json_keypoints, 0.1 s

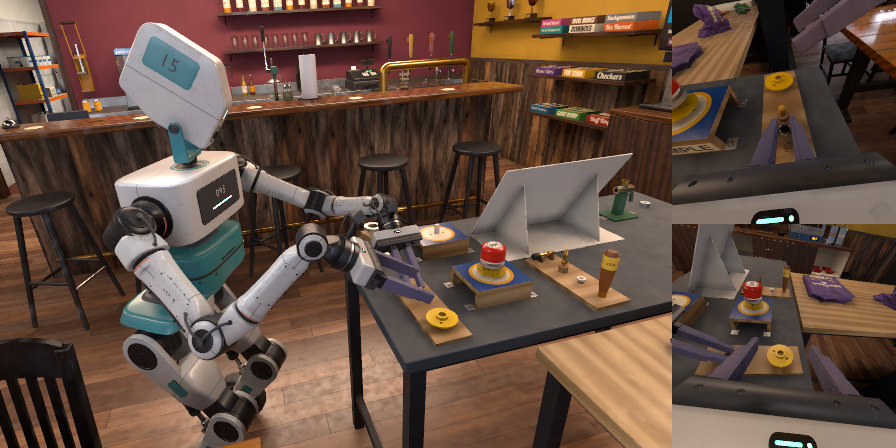R 696 -158 125, 80 33 -50, 38 -92 0, 93. L 676 -18 28, 42 -70 -57, -86 -52 0, 22. Base. Camera 745 -932 618, -26 88 -41, 96 26 -6
{"right": {"points": [600.0, -198.0, 185.3, 674.5, -106.0, 125.5, 717.8, -210.4, 125.5]}, "left": {"points": [625.2, 65.9, 97.0, 658.0, -29.1, 28.0, 694.2, -7.4, 28.2]}, "base": [0.0, 0.0, 0.000]}

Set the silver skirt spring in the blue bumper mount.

{"left": {"points": [625.2, 65.7, 97.0, 659.8, -28.1, 28.1, 692.5, -8.4, 28.2]}}
